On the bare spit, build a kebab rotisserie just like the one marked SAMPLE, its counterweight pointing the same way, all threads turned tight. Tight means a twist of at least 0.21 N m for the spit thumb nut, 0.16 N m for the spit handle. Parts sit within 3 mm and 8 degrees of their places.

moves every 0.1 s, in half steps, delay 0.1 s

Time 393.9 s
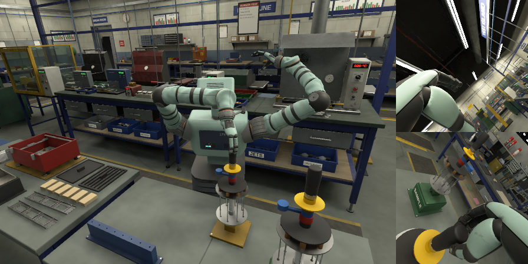C523 R528601441499600499504499400020t509523604i521557605m504554604e458560495 L584539585431550553538587467081t513510603i518411604m503410605e629571489

hold
Rt510514496i498491498m500497499
Rt502502500i500499500m500499500
Rt500499500i500501500m500501500
Rt501499500i500501500m500502500
Rt502499500i500502500m500503500
R500498504t502498500i500503500m500503500
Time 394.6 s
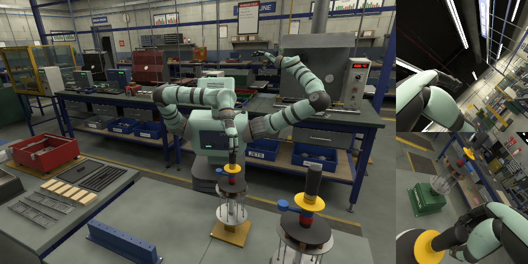C523 R528601441499600499503499400024t507520604i521559605m504555604e458559495 L584539585431550553538587467081t513510603i518411604m503410605e629571489

Rt503492500i500507500m500508500
Rt504492500i499505500m501509501
Rt503496501i499502500m501506501
Rm501502501
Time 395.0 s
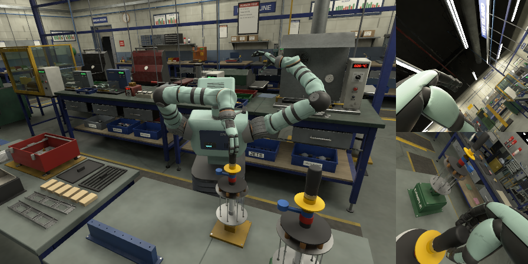C523 R528601441499600500503500400037t510514604i521565605m504563605e458560495 L585539585431550553538587467081t513510603i518411604m503410605e629571489

Rt501501500
hold
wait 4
R500498504502462499500
R503498505502422499500
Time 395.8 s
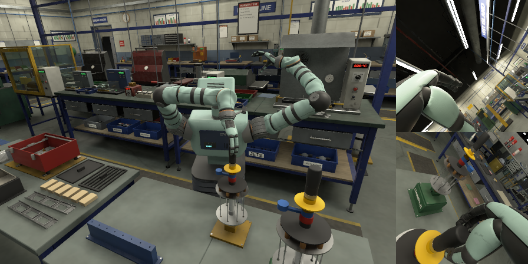C523 R529601441499600500508500400038t512514604i520565605m505565606e458560495 L585539585431550553538587467081t513510603i518411604m503410605e629571489

R499498503502406499500
R497498502500404500500
R497496502499406498500
R499496503501412497500t500502500i500497500m500497500
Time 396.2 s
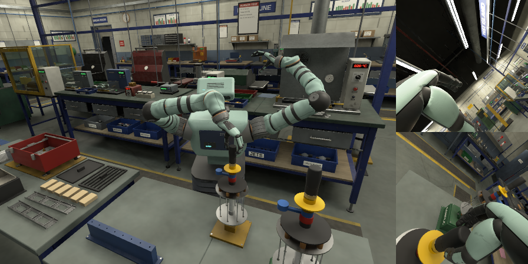C523 R529602441499600500570501428038t512514604i520565605m505565606e447573486 L584539585431550553538587467081t513510603i518411604m503410605e629571489

R502498503502444499500t500508500i500495500m500491500
R503498505t500510500i500494500m500494500
Rt500504500i500494500m500494500
R499496506499500498500t501498500i500494500m500496500
